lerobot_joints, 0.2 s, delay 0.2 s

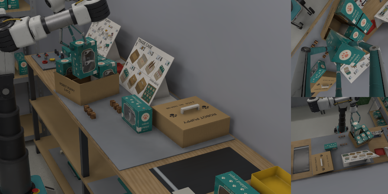R joints 108 20 -87 121 -96 83 -93, 399 87 331, 39 18 -90, 87 23 43, 63, tips 0 -25 196, 40 18 199, -41 19 199. Torso joints 416. Base. Camera -202 -2076 1044, 38 83 -41, 91 -41 1
{"j1.pos": 108.3, "j2.pos": 20.5, "j3.pos": -87.4, "j4.pos": 121.1, "j5.pos": -96.4, "j6.pos": 83.0, "j7.pos": -93.3, "grip.pos": 36, "thumb_x.pos": 0.0, "thumb_y.pos": -25.0, "thumb_z.pos": 196.3, "index_x.pos": 39.5, "index_y.pos": 17.6, "index_z.pos": 199.3, "middle_x.pos": -40.8, "middle_y.pos": 18.6, "middle_z.pos": 199.4, "t1.pos": 416.3, "forward.pos": 0.0, "left.pos": 0.0, "turn_left.pos": 0.0}

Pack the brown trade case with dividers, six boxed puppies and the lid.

{"j1.pos": 107.6, "j2.pos": 20.3, "j3.pos": -89.1, "j4.pos": 121.9, "j5.pos": -98.3, "j6.pos": 81.7, "j7.pos": -92.3, "grip.pos": 27, "thumb_x.pos": 0.0, "thumb_y.pos": -23.0, "thumb_z.pos": 196.3, "index_x.pos": 13.8, "index_y.pos": 13.0, "index_z.pos": 194.3, "middle_x.pos": -14.6, "middle_y.pos": 13.4, "middle_z.pos": 195.2, "t1.pos": 417.0, "forward.pos": 0.1, "left.pos": 0.1, "turn_left.pos": 0.0}
